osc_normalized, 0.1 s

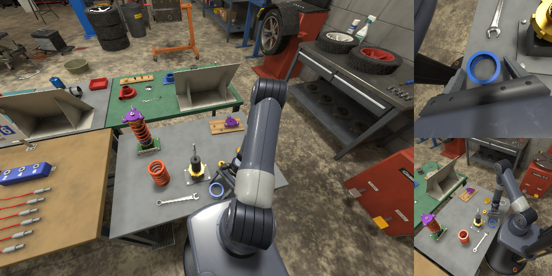R 267 7 28, -28 69 -67, 93 37 0, 92. Base. Head -16 52. Camera 14 132 802, 60 -17 -79, -27 -96 0

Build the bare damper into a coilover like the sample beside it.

[0.003, -0.001, 0.001, 0.000, 0.000, 0.000, -0.17, 0.000, 0.000, 0.000, 0.000, 0.000]
